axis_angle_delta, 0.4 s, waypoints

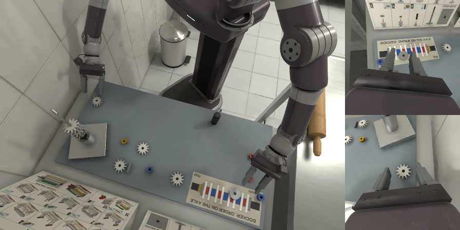R 583 -63 77, 51 54 -67, 72 -69 0, 67. L 327 643 119, 71 24 -66, 32 -95 0, 39. Base. Camera 593 533 849, -26 -33 -91, -80 61 1

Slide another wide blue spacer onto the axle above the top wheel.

right position: 0.0 0.0 0.0; rotation: 0.60 0.44 0.66 0.1
left position: -4.0 6.1 -2.7; rotation: 0.03 0.00 1.00 6.5
base: 0.0 0.1 0.0
